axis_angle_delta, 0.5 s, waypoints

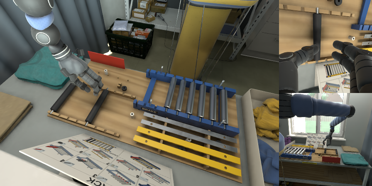R 784 -525 153, 3 32 -95, 7 94 32, 33, tips 0 -28 177, 15 27 178, -15 27 178. Base. Camera 1105 -225 653, -57 -14 -81, -24 97 0

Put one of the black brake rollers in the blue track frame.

position: 0.9 -3.4 -2.0; rotation: 0.02 -0.95 -0.33 0.3; gripper: 3.3; thumb: 0.0 0.0 0.0; index: 0.0 0.0 0.0; middle: 0.0 0.0 0.0
base: 0.0 0.0 0.0
